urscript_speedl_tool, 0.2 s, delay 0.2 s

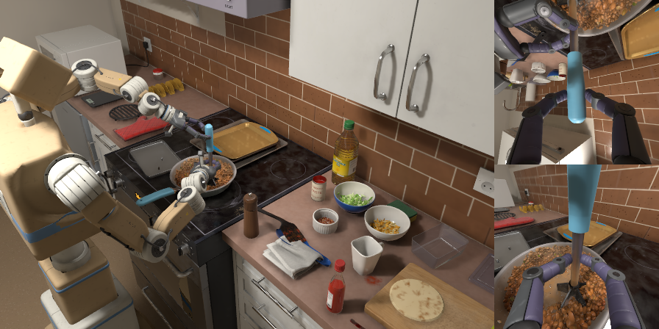R -166 902 1367, 15 25 96, 99 0 -15, 8, tips 0 -13 145, 0 12 146. L -168 781 1375, 82 56 5, -6 0 100, 22, tips 0 19 145, 0 -20 146. Base. Camera 1946, -2 56 83, 100 3 0

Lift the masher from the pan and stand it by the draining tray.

speedl(in_tool([0.000, 0.000, 0.000, 0.00, 0.00, 0.00]), a=5) # right
rq_move(255) # right
set_thumb([0.000, 0.000, 0.000]) # right
set_index([0.000, 0.000, 0.000]) # right
speedl(in_tool([0.000, 0.000, 0.000, 0.00, 0.00, 0.00]), a=5) # left
rq_move(240) # left
set_thumb([0.000, 0.000, 0.000]) # left
set_index([0.000, 0.000, 0.000]) # left
set_base([0.000, 0.000, 0.00])
